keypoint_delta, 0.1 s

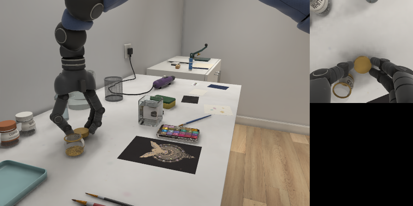R -215 300 620, 0 100 -1, 75 0 66, 38, tips 0 -30 176, 15 31 178, -15 31 178. Camera 338, 1 33 94, 100 -2 0

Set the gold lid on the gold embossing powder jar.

R501466497511500509488500489t500505499i500495499m500496499
